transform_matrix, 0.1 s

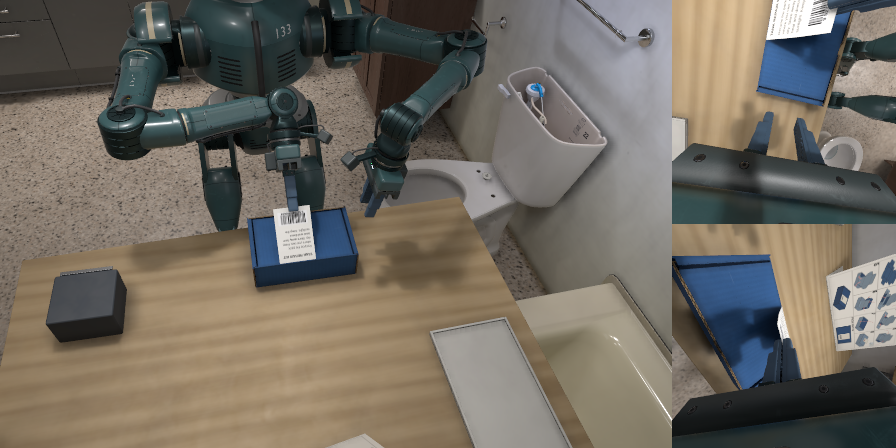R 457 15 152, 71 -3 -70, 70 -3 71, 0. L 494 167 162, -2 -20 -98, -100 4 1, 30. Base. Camera 1167 -98 924, -63 19 -75, 24 97 4
right matrix: 0.042 0.702 0.711 0.457 0.999 -0.033 -0.026 0.015 0.005 0.712 -0.703 0.152; gripper: 0.000
left matrix: -0.039 -0.999 -0.016 0.494 -0.978 0.042 -0.203 0.167 0.203 0.007 -0.979 0.162; gripper: 0.030
base: 0.000 0.000 0.000

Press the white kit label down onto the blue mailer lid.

right matrix: 0.041 0.701 0.712 0.442 0.999 -0.032 -0.026 0.016 0.005 0.712 -0.702 0.134
left matrix: -0.041 -0.999 -0.008 0.496 -0.981 0.042 -0.189 0.146 0.189 0.000 -0.982 0.156
